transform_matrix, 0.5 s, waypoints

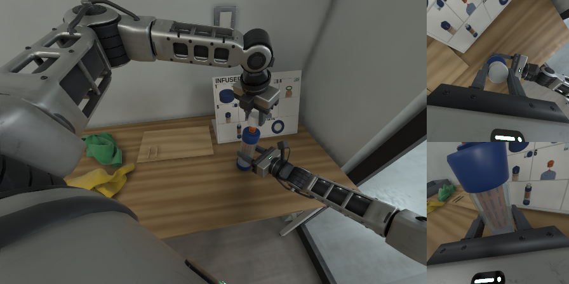R 511 127 897, 32 92 -22, 94 -33 0, 55. L 507 121 1058, 29 -9 -95, -29 -96 0, 40. Base. Head 30 47. Camera 109 40 1358, 59 34 -73, 50 -86 0
right matrix: 0.074 0.944 0.322 0.511 0.206 -0.330 0.921 0.127 0.976 -0.001 -0.219 0.897; gripper: 0.055
left matrix: 0.911 -0.294 0.288 0.507 -0.280 -0.956 -0.090 0.121 0.302 0.001 -0.953 1.058; gripper: 0.040
base: 0.000 0.000 0.000
head: 0.526 0.815

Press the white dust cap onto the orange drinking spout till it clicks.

right matrix: 0.073 0.944 0.322 0.512 0.206 -0.331 0.921 0.127 0.976 -0.001 -0.219 0.897; gripper: 0.046
left matrix: 0.913 -0.293 0.284 0.509 -0.282 -0.956 -0.082 0.122 0.295 -0.005 -0.955 1.047; gripper: 0.030
